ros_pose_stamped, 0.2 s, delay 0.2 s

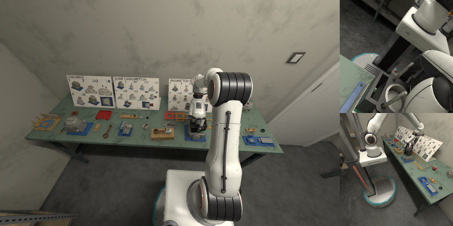R 518 -20 952, -1 -3 -100, -100 1 0, 64, tips 21 9 177, 21 123 178, 9 64 88, -15 61 80, -31 60 72. Base. Head 3 49. Camera 21 160 1634, 65 3 -76, 5 -100 0
pose: {position: {x: 0.5183, y: -0.0196, z: 0.9522}, orientation: {x: 0.702, y: -0.712, z: 0.008, w: 0.012}}
gripper: {position: 0.0636}
thumb: {thumb_x: 0.0207, thumb_y: 0.0089, thumb_z: 0.1767}
index: {index_x: 0.0210, index_y: 0.1233, index_z: 0.1781}
middle: {middle_x: 0.0089, middle_y: 0.0642, middle_z: 0.0883}
ring: {ring_x: -0.0148, ring_y: 0.0609, ring_z: 0.0797}
little: {little_x: -0.0314, little_y: 0.0598, little_z: 0.0724}
base: {forward: 0.0000, left: 0.0000, turn_left: 0.000}
head: {pan: 0.053, tilt: 0.862}

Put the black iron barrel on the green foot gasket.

pose: {position: {x: 0.5180, y: -0.0194, z: 0.9447}, orientation: {x: 0.702, y: -0.712, z: 0.011, w: 0.012}}
gripper: {position: 0.0486}
thumb: {thumb_x: 0.0226, thumb_y: 0.0426, thumb_z: 0.1738}
index: {index_x: 0.0235, index_y: 0.0900, index_z: 0.1750}
middle: {middle_x: 0.0089, middle_y: 0.0642, middle_z: 0.0885}
ring: {ring_x: -0.0143, ring_y: 0.0607, ring_z: 0.0790}
little: {little_x: -0.0307, little_y: 0.0598, little_z: 0.0724}
